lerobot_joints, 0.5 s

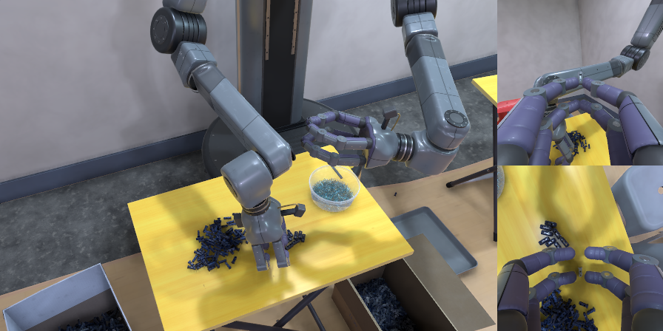R joints 8 24 -16 83 39 -77 30, 594 -297 524, 9 25 -97, 94 -35 0, 13, tips 22 -16 156, 22 16 156, -22 16 156, -22 -16 156. L joints 24 0 -28 64 111 -89 -10, 515 -195 789, -39 -91 17, -92 37 -10, 3, tips 22 11 175, 22 -11 175, -22 -7 175, -22 7 175. Torso joints 571. Camera 1151 -582 1441, -65 25 -71, 36 93 0
{"right_j1.pos": 7.9, "right_j2.pos": 24.1, "right_j3.pos": -16.3, "right_j4.pos": 82.9, "right_j5.pos": 38.6, "right_j6.pos": -76.8, "right_j7.pos": 30.1, "right_grip.pos": 8, "right_thumb_x.pos": 22.1, "right_thumb_y.pos": -15.9, "right_thumb_z.pos": 155.7, "right_index_x.pos": 22.1, "right_index_y.pos": 16.1, "right_index_z.pos": 156.3, "right_middle_x.pos": -22.1, "right_middle_y.pos": 16.0, "right_middle_z.pos": 156.1, "right_ring_x.pos": -22.1, "right_ring_y.pos": -15.7, "right_ring_z.pos": 156.3, "left_j1.pos": 24.3, "left_j2.pos": 0.5, "left_j3.pos": -27.6, "left_j4.pos": 64.4, "left_j5.pos": 111.3, "left_j6.pos": -89.2, "left_j7.pos": -10.1, "left_grip.pos": 2, "left_thumb_x.pos": 22.2, "left_thumb_y.pos": 11.2, "left_thumb_z.pos": 175.5, "left_index_x.pos": 22.1, "left_index_y.pos": -11.2, "left_index_z.pos": 175.5, "left_middle_x.pos": -22.1, "left_middle_y.pos": -6.8, "left_middle_z.pos": 174.6, "left_ring_x.pos": -22.1, "left_ring_y.pos": 6.8, "left_ring_z.pos": 174.6, "t1.pos": 571.3}

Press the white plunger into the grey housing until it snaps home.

{"right_j1.pos": 8.3, "right_j2.pos": 23.4, "right_j3.pos": -16.9, "right_j4.pos": 80.3, "right_j5.pos": 38.3, "right_j6.pos": -74.9, "right_j7.pos": 29.3, "right_grip.pos": 9, "right_thumb_x.pos": 22.1, "right_thumb_y.pos": -16.0, "right_thumb_z.pos": 155.7, "right_index_x.pos": 22.1, "right_index_y.pos": 16.2, "right_index_z.pos": 156.2, "right_middle_x.pos": -22.1, "right_middle_y.pos": 15.7, "right_middle_z.pos": 156.1, "right_ring_x.pos": -22.1, "right_ring_y.pos": -15.8, "right_ring_z.pos": 156.2, "left_j1.pos": 24.2, "left_j2.pos": 0.5, "left_j3.pos": -27.6, "left_j4.pos": 64.5, "left_j5.pos": 111.3, "left_j6.pos": -89.2, "left_j7.pos": -10.1, "left_grip.pos": 0, "left_thumb_x.pos": 22.2, "left_thumb_y.pos": -1.1, "left_thumb_z.pos": 169.8, "left_index_x.pos": 23.1, "left_index_y.pos": 7.1, "left_index_z.pos": 166.6, "left_middle_x.pos": -22.1, "left_middle_y.pos": 8.7, "left_middle_z.pos": 167.2, "left_ring_x.pos": -22.1, "left_ring_y.pos": -8.6, "left_ring_z.pos": 167.2, "t1.pos": 571.3}
